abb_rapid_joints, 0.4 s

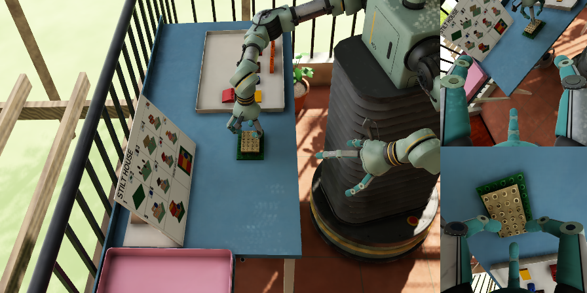R joints 77 13 -85 77 -135 105 -86, 547 -23 55, 0 4 -100, 44 -90 -3, 43, tips 0 -31 132, 25 14 132, -25 15 132. L joints -10 67 43 129 -108 95 -131, 386 367 279, 57 -51 -64, -68 -73 -2, 142, tips 0 82 147, 71 -41 147, -71 -41 147. Torso joints 303. Base. Camera 805 1111 1332, -9 -65 -76, -97 23 -9
T_ROB_R: MoveAbsJ [76.6,12.9,-85.0,76.8,-135.5,105.1,-85.5], vmax, fine, tool0;
T_ROB_R: g_MoveTo 43.4;
T_ROB_R: Set_thumb [0.0,-30.7,132.0];
T_ROB_R: Set_index [25.2,14.5,132.3];
T_ROB_R: Set_middle [-25.0,15.4,132.1];
T_ROB_L: MoveAbsJ [-10.1,66.8,42.5,128.6,-107.7,94.6,-131.4], vmax, fine, tool0;
T_ROB_L: g_MoveTo 142.1;
T_ROB_L: Set_thumb [0.0,82.0,146.6];
T_ROB_L: Set_index [71.1,-41.0,146.5];
T_ROB_L: Set_middle [-71.1,-41.0,146.5];
Set_torso [303.0];
Set_base [0.0,0.0,0.0];

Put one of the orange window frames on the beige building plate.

T_ROB_R: MoveAbsJ [76.8,12.9,-85.0,76.9,-135.4,105.2,-85.6], vmax, fine, tool0;
T_ROB_R: g_MoveTo 37.5;
T_ROB_R: Set_thumb [0.0,-12.7,133.9];
T_ROB_R: Set_index [26.4,15.5,137.4];
T_ROB_R: Set_middle [-25.8,15.3,137.3];
